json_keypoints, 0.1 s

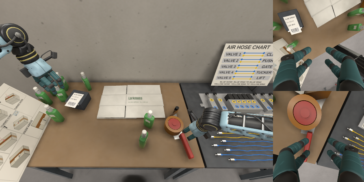R 395 -297 112, 19 -8 -98, 40 -90 15, 47, tips 19 -32 131, 19 32 131, -19 32 131, -19 -32 131. L 494 356 348, -10 -18 -98, -47 -86 20, 36, tips 19 26 131, 19 -26 131, -19 -26 131, -19 26 131. Base. Head 0 49. Camera 132 0 740, 66 0 -75, 0 -100 0
{"right": {"points": [372.8, -286.8, 229.2, 382.1, -266.1, 106.7, 408.8, -327.1, 116.9], "thumb": [18.7, -31.8, 130.9], "index": [18.6, 31.8, 131.0], "middle": [-18.6, 31.6, 131.0], "ring": [-18.6, -32.1, 131.0]}, "left": {"points": [505.9, 377.1, 465.3, 480.8, 331.8, 353.5, 507.3, 379.6, 342.2], "thumb": [18.6, 25.7, 131.1], "index": [18.6, -26.2, 130.9], "middle": [-18.6, -26.2, 130.9], "ring": [-18.6, 25.7, 130.8]}, "base": [0.0, 0.0, 0.000], "head": [0.001, 0.850]}

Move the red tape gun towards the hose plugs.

{"right": {"points": [353.7, -276.5, 212.7, 372.8, -238.7, 95.3, 384.5, -305.9, 95.4], "thumb": [18.7, -32.0, 130.9], "index": [18.6, 32.6, 131.1], "middle": [-18.6, 31.8, 131.0], "ring": [-18.6, -32.0, 130.6]}, "left": {"points": [505.6, 377.0, 465.4, 480.6, 331.9, 353.5, 507.0, 379.6, 342.2], "thumb": [18.6, 25.1, 130.3], "index": [18.6, -26.7, 131.0], "middle": [-18.6, -25.8, 130.8], "ring": [-18.6, 25.4, 131.4]}, "base": [0.1, 0.2, 0.000], "head": [-0.001, 0.850]}
